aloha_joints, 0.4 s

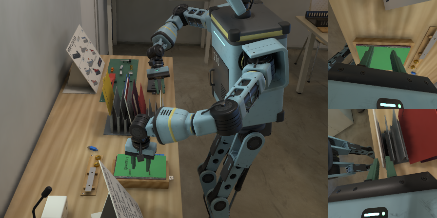R joints 83 69 -106 120 -71 41 -46, 313 -200 931, -6 66 -75, 97 -15 -20, 18. L joints 84 55 -95 83 -88 70 -84, 478 360 906, -3 -15 -99, 94 -35 3, 45. Torso joints 517. Base. Camera 633 1624 1916, -16 -85 -51, -99 16 4
[1.464, 0.960, -1.658, 1.450, -1.528, 1.228, -1.462, 0.41, 1.442, 1.207, -1.842, 2.095, -1.231, 0.708, -0.805, 0.17, 0.517, 0.000, 0.000, 0.000]

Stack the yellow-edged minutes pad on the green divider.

[1.464, 0.960, -1.658, 1.450, -1.528, 1.228, -1.463, 0.41, 1.424, 1.184, -1.850, 2.089, -1.259, 0.678, -0.787, 0.17, 0.517, 0.000, 0.000, 0.000]
